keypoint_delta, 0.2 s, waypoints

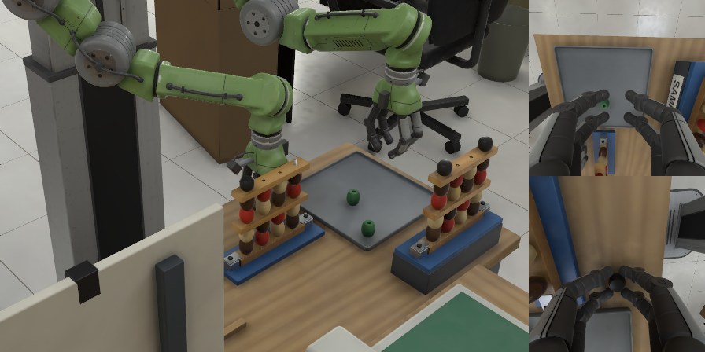R 26 1001 1358, 0 100 0, -64 0 77, 7, tips 18 -13 146, 18 11 147, -18 13 146, -18 -14 146. L 276 879 1401, 0 100 0, 68 0 -74, 22, tips 19 19 147, 18 -19 146, -18 -19 147, -18 19 146. Base. Camera 1019, 1 57 82, 100 -3 0

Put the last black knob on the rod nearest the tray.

R500500500496500505506500494t500504500i500494499m500495500r500504500 L500500500497500503503500497t500499500i500501500m500500500r500499500 B500500500
